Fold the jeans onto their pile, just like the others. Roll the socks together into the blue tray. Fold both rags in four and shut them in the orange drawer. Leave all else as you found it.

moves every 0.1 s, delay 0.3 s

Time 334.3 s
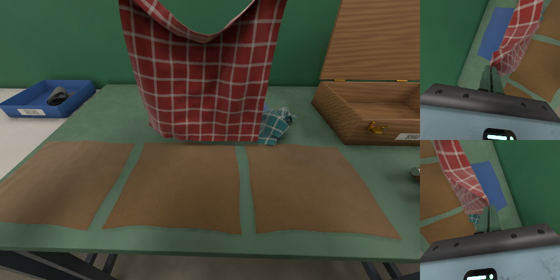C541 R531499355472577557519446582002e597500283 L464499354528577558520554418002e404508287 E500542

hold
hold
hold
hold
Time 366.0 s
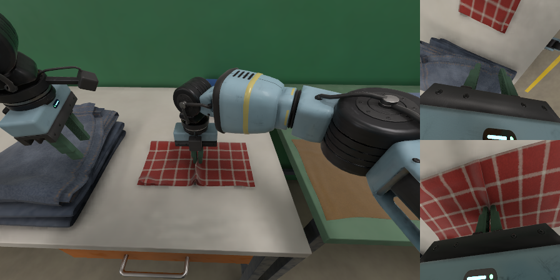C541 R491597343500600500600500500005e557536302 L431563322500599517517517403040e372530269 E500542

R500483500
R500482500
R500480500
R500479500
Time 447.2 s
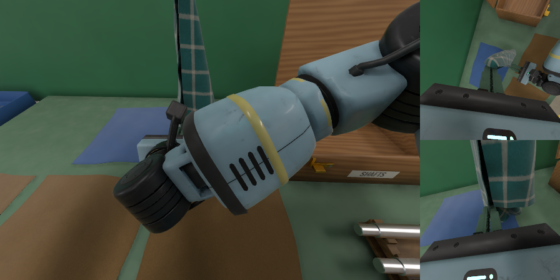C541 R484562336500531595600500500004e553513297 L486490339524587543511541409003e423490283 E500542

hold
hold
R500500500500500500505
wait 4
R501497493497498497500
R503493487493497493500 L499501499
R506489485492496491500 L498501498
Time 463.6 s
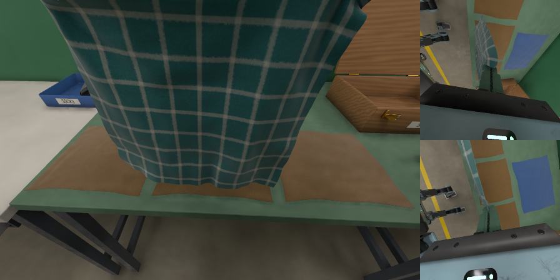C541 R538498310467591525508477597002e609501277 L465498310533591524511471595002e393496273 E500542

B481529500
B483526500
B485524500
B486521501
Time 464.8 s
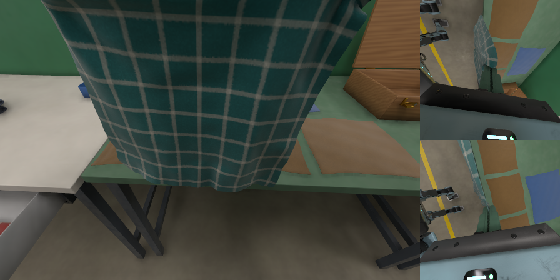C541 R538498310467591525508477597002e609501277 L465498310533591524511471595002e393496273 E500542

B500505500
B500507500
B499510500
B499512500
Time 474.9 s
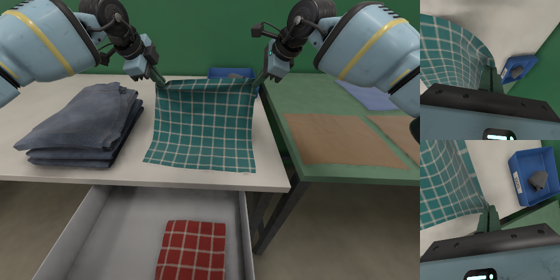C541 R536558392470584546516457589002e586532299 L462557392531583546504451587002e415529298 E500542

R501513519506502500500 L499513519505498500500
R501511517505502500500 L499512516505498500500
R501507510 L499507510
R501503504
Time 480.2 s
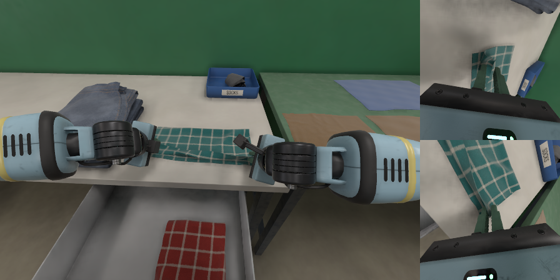C541 R532594345490570571527434570008e613549287 L457594356506572569518431570017e386541285 E500542

R497500484492498499500 L498500483492501502500
R498499487492498500507 L499500484492501502507
R499496492492498500500 L500496488492503502500
R499492495491499499505 L500492492491505503506
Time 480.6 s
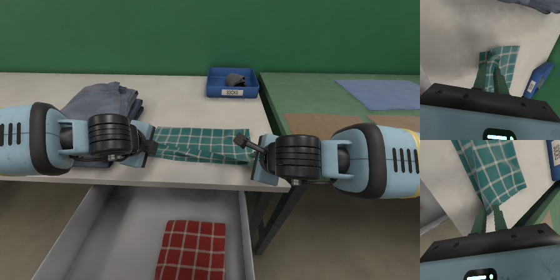C541 R531594339489577562524441577017e613547287 L456594350505579560522440577017e385537284 E500542

R499486496491499498500 L500486495491505503500
R500482497490498499506 L500482495491505503506
R500480498490498499500e497483502 L500480495491506503500e504483501
R500481498491498499503 L501480496491507503500
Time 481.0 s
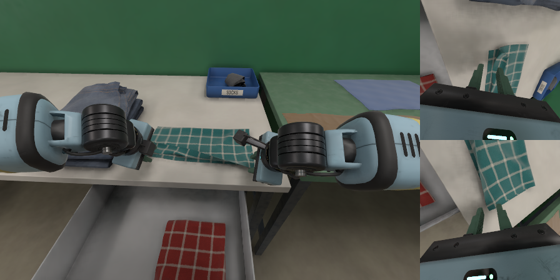C541 R531591336488585552521451585029e612543288 L456591345505587550528451583029e386534284 E500542

R500480499493498499500 L501481499492509503500
R501482501494499500503 L500482501494512503506
R502482504494500500500 L500482503495514503500
R504482507494499500503 L500482506495514503500
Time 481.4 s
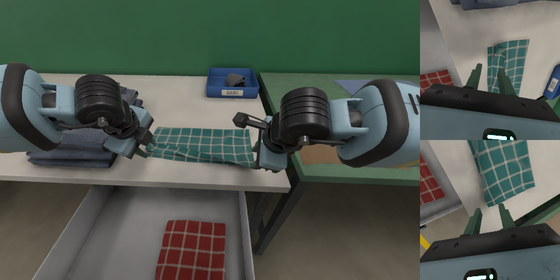C541 R531583334488591539518463591038e611537289 L456583343505592538538463585035e388528284 E500542

R506482510494499500500 L500482508495513503500
R506482512494499500503 L500482510495513503505
R507481513495499499500 L500481512495513503500
R508481515495499499503 L499481514496514502504
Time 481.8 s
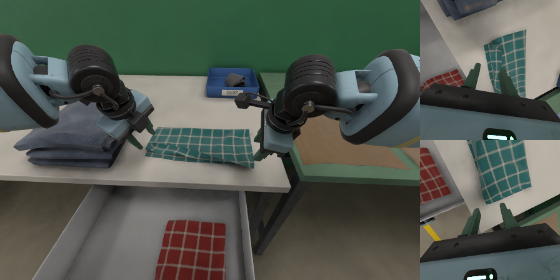C541 R532575336488594531516471594044e609534289 L456575345508595529556472578041e390526285 E500542

R509481517495500500500 L498481516496514502500
R509482517495500500500 L498482516496512503500
R506489511 L500489510497508502500
hold
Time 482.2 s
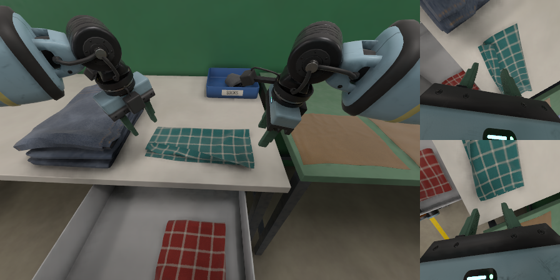C541 R535567342489597523515479597050e606530291 L456567350510597521571479567050e396523288 E500542

L499500500
hold
hold
R500500500
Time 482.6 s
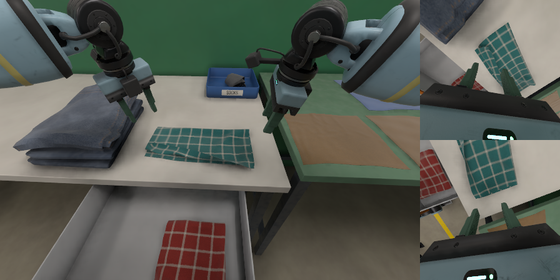C541 R537563346488597519515483597050e605529291 L456563354509598516578483560050e399522290 E500542

R499501499 L501501501500504501503
R497504496502500499500 L503502501499511502500
R496507494504500498503 L504503501499517502496
R496507494505500497500 L504503501499519502500
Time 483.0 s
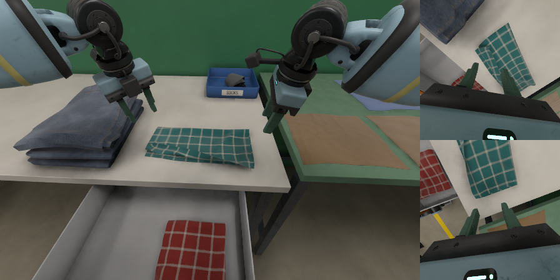C541 R537563346488597519515482597050e605529291 L456563354509598516579483558053e399522290 E500542

R496507494505500497496 L503503501499519502496
R496507494504500498500 L503504501499518502500
R496507495504501498496e501498499 L503505502498518502497
R496506495504501498500 L503505502498519502500
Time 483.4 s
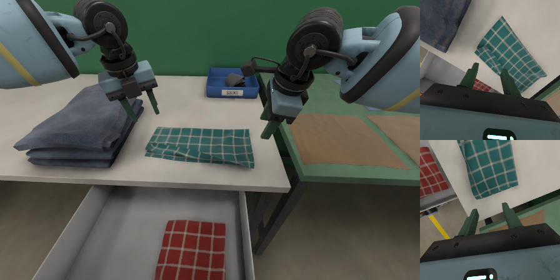C541 R535566343492596526514475596050e606530291 L457564354510599512592487536049e401523292 E500542

R495506495504500498500 L503505501499519502500
R496507495504500498500 L502505501499519502500
R496507495504500498500 L502505501499518502500
R496507495504500498503 L503505501499518502500
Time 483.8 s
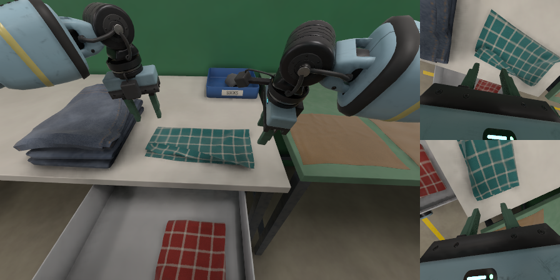C541 R533569341495595532514469594046e606529291 L458567355509599507599490509046e404525294 E500542

R496507496505500497500 L502506502499518502497
R496507496505500497496 L502506502499519502507e508498503
R496507496504500498500 L502506501499519502500e507500503
R497507496504500498500 L501505501499518502500e507501503
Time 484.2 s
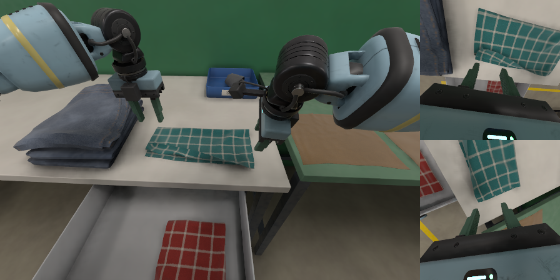C541 R532572339499592538513462592049e605530291 L459569356508600504598493482046e407526295 E500542

R496507497504501498497 L501507501499518502505e507503504
R496507497504501498500 L501506502499519503500
R496506498505500498500 L501505502499519502500
R497509497504500497500 L500509501498518502500
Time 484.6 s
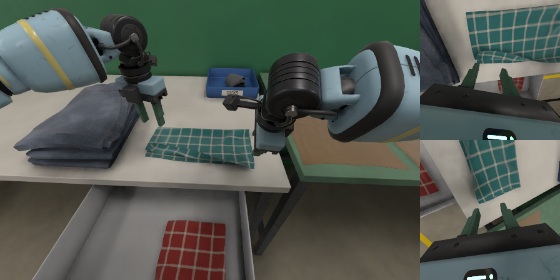C541 R530576338502590544512456589042e604531292 L460572356505600500589495456042e410527296 E500542

R497506498504500498500 L500507501499518502500
R497507499504500498500 L499506502499519503500
R497508499504500498497 L499507502498518502503
R496507498504500498507 L501507501497516500500
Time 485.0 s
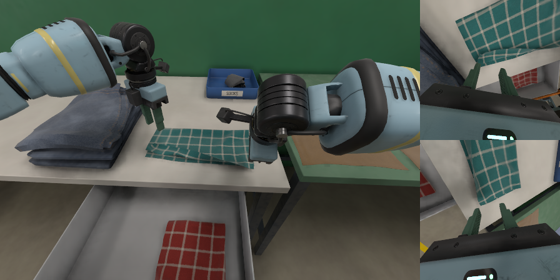C541 R529579337505587550511450586042e602532293 L460575357502600498574497433041e413529298 E500542

R496507499504500499500 L500508501497514499496
R496507499504500500500 L500508501497514498500
R497507499504500500500 L500508501497514498500
R497507499504500500500 L500508501497514499497
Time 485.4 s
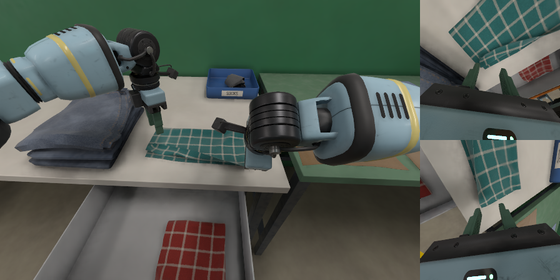C541 R527582336507583555510444583039e600533294 L460578358500600494555495417044e416531299 E500542

R497508499503500499503 L500509501496514499500
R496508499503500499500 L500509501496515499500
R496507499504500500496 L500509501497515499500
R497507499504500500500 L500510501497514499500
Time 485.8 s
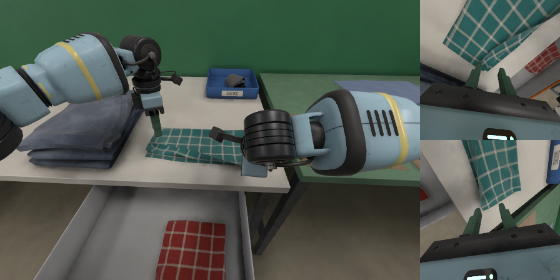C541 R526585336507580560510440579042e599535295 L460582358500599489536490407037e419533300 E500542

R497507499504500499500 L500511501497514498500
R497508500504500499500 L500511501496514498503
R497508500504500500500 L499510501496514499497
R498508500503500500500 L499511501497515499500
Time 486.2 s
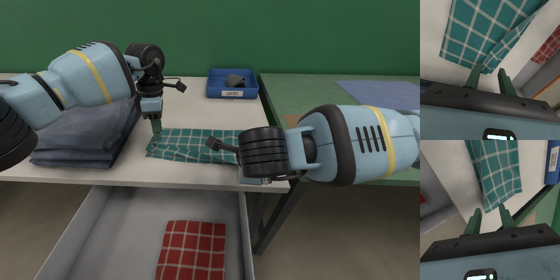C541 R524588336508576564509435576038e597538296 L460586359499599484515485402037e422536301 E500542

R497507499503500499503 L500511501497515499500
R497507500504500499500 L499511501497514499500
R497506500503500500497 L499508501498511499500
hold
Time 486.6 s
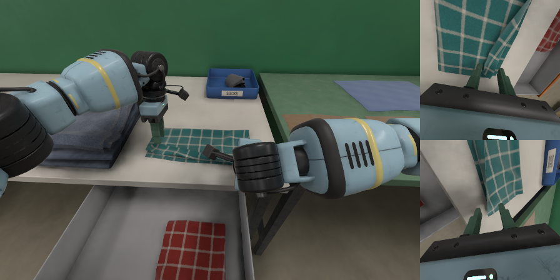C541 R523592336508573568509432572039e595540297 L460591359497598480493480402034e427539302 E500542

hold
L500500500
hold
hold
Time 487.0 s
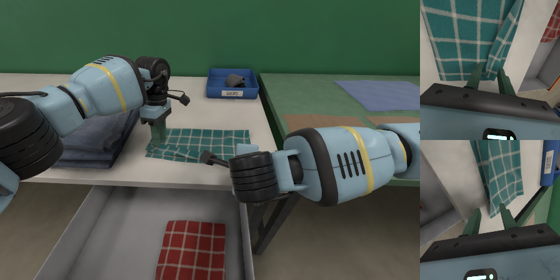C541 R522593336508571570509430570041e594541297 L460593360496598478483478404034e429540302 E500542

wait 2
R501502503 L501505499
R501504505 L502509499
R501505506 L501510499
R500503506 L501506499499500500500
